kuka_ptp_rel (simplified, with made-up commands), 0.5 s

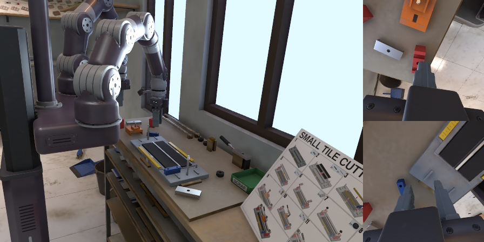R joints -42 38 27 76 0 40 84, 395 116 107, -1 -1 -100, -66 -76 1, 38. L joints 34 10 28 123 2 20 -116, 291 342 149, 1 -1 -100, -98 -18 0, 0. Torso joints 752. Base. Camera -117 -946 497, 49 82 -30, 86 -50 6

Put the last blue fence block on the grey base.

R: PTP_REL {A1 -4.47, A2 11.79, A3 -6.46, A4 -13.49, A5 0.02, A6 8.10, A7 4.47}
L: PTP_REL {A1 5.05, A2 1.41, A3 -0.09, A4 -1.73, A5 -0.09, A6 0.40, A7 -4.18}
